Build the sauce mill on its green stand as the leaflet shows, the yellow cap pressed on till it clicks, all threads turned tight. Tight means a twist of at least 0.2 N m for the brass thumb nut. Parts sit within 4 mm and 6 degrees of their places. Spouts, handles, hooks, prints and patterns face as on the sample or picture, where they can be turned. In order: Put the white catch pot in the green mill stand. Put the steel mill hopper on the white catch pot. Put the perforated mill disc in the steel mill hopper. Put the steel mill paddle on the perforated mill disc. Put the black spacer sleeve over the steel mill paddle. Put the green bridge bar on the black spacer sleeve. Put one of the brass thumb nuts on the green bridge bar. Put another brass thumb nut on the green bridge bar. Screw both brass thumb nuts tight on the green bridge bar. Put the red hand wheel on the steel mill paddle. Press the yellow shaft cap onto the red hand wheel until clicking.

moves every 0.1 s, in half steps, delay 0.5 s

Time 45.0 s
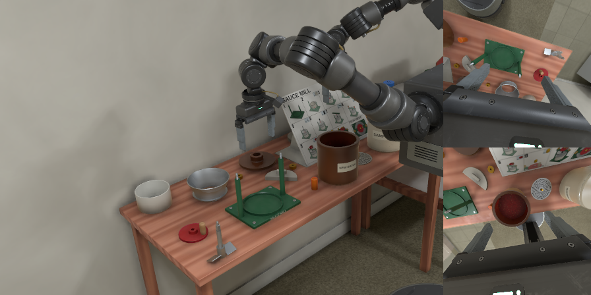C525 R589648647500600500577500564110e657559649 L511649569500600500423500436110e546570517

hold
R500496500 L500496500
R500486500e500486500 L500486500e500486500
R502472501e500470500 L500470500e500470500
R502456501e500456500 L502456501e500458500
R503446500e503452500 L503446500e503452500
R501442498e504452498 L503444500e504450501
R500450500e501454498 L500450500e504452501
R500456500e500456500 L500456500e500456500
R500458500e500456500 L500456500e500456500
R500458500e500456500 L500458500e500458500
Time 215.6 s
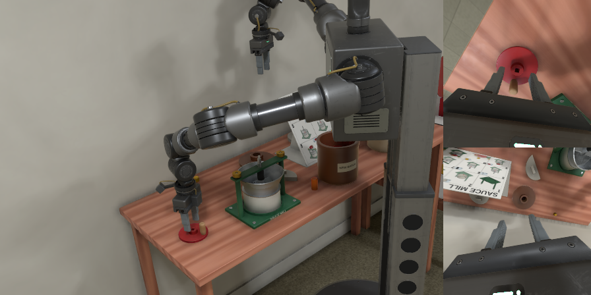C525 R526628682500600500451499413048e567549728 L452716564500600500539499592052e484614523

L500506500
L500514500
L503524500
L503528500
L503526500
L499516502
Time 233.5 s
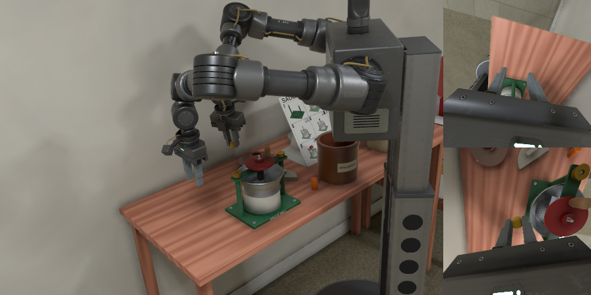C525 R493669613510598516584501446021e504571653 L462667550500600500440500580044e488574500

R521548479500514500500
R509536492
R504522498
hold
R500502500
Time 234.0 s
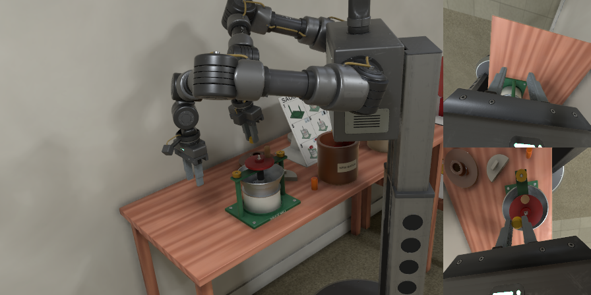C525 R510662598515598513565500424021e506566644 L462667549500600500440500580044e488573500

hold
hold
hold
hold
hold
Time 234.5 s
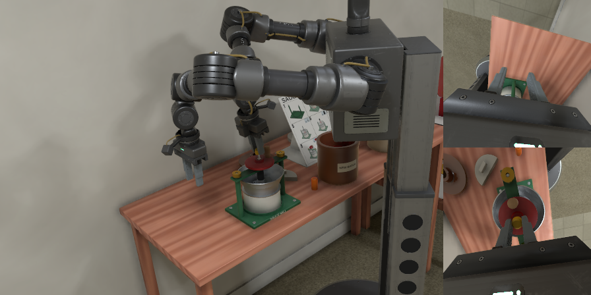C525 R513670595516598512560500420021e504573641 L462667550500600500440500580044e488573500

R502502501
R502506501
R500508503
R500510503
R500510500
R500512500
R500512500
R500510500
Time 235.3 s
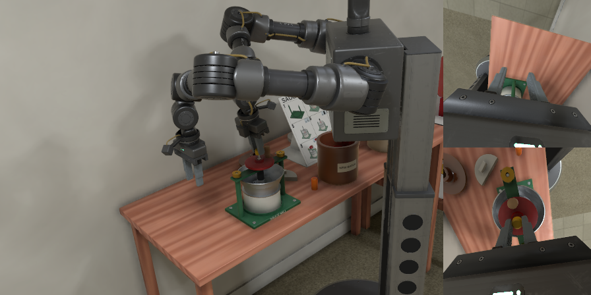C525 R513670595516598512560500420021e504573641 L462667550500600500440500580044e488573500

R500510500
R500510500
R502510501
R500512500
R500518500
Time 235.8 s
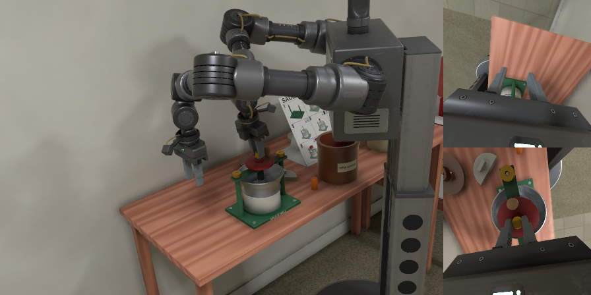C525 R513673595516598512560500420021e504576641 L462667550500600500440500580044e488573500

R500522500
R502526501
R502530501
R499502502
hold
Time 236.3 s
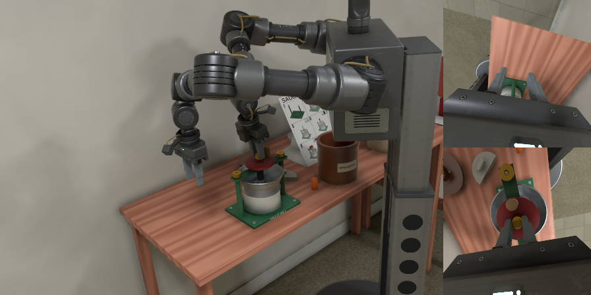C525 R513674595516598512560500420021e503577641 L462667550500600500440500580044e488573500

hold
hold
hold
hold
R501498498
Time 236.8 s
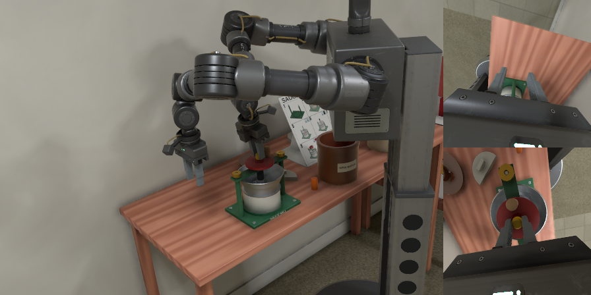C525 R512674595516598512560500420021e503577640 L462668550500600500440500580044e488574500

R503494500
hold
R500494500
hold
hold
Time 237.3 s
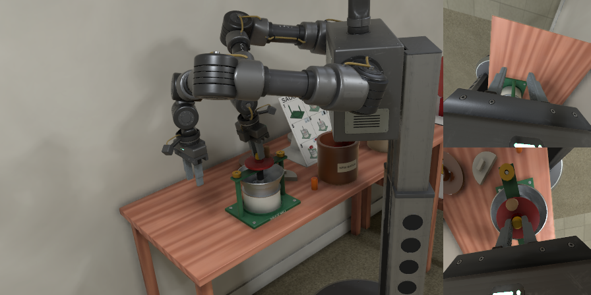C525 R512674595516598512560500420021e503577641 L462667550500600500440500580044e488573500

hold
R500496500
R500498500500500500520
hold
R502498501
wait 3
R500498500
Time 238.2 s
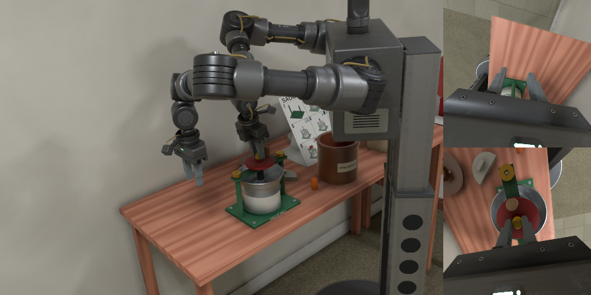C525 R513674595516598512560500420021e503577641 L462667550500600500440500580044e488573500

R500490500
R500474500
R502450501
R502426501
R503404500
R503390500e534406511
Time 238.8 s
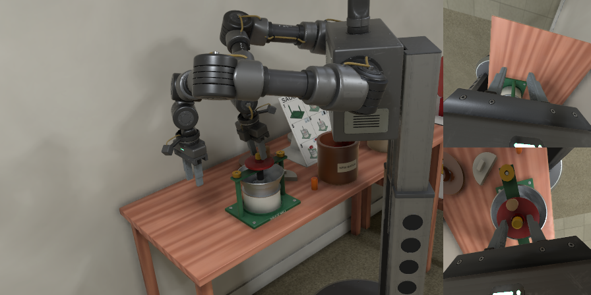C525 R513674595516598512560500420041e503576641 L462667550500600500440500580044e488573500

R500384500e547392508
R500384500e550402508
R501396498
R502412501
R499438502e530456503
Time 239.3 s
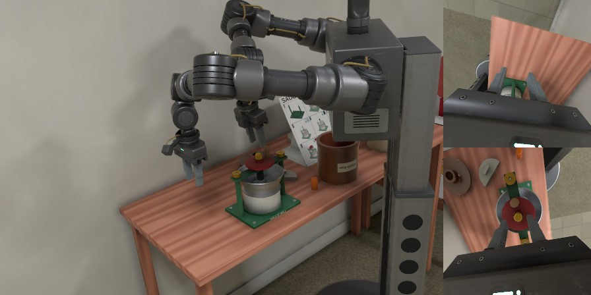C525 R513660595516598512560500420041e506566643 L462667550500600500440500580044e488573500

R499462502e526466499
R500482500
hold
hold
hold
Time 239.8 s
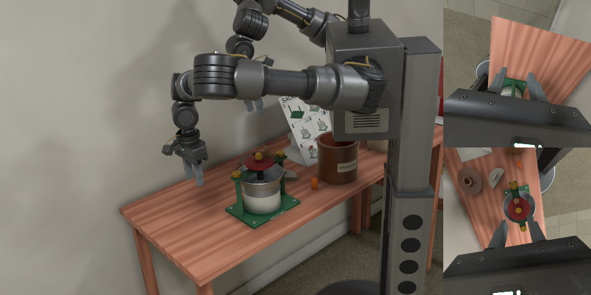C525 R513632595516598512560500420041e517544646 L462667550500600500440500580044e488573500

hold
hold
hold
hold
hold
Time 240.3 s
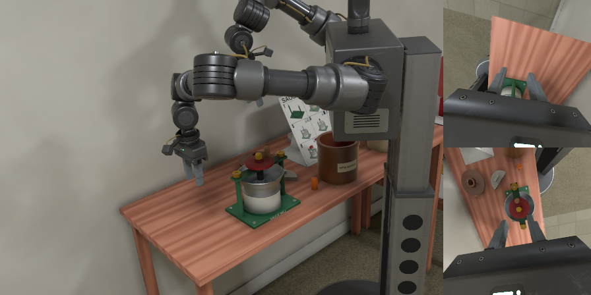C525 R513627595516598512560500420041e521540645 L462667550500600500440500580044e488573500

hold
hold
hold
hold
hold
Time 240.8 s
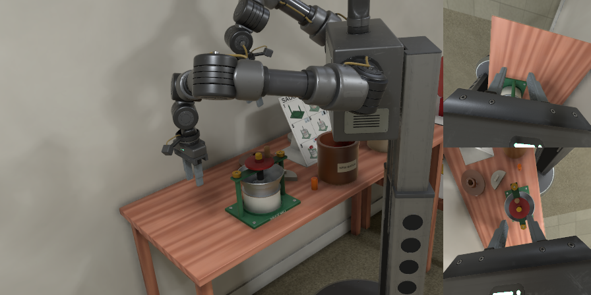C525 R513627595516598512560500420041e521540645 L462667550500600500440500580044e488573500

hold
hold
